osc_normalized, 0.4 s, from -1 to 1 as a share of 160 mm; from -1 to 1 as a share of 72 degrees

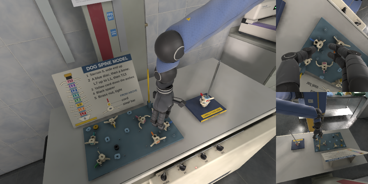R 582 -54 81, -2 0 -100, -47 88 1, 37, tips 0 -31 176, 15 29 178, -15 29 178. Base. Camera 264 183 616, 69 -27 -67, -44 -89 -9

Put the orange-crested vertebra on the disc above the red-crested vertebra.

[-0.192, 0.248, -0.041, -0.011, -0.011, -0.061, 0.50, 0.000, 0.000, 0.000, 0.000, 0.000, 0.000, 0.000, 0.000, 0.000, 0.000, 0.000, 0.000]
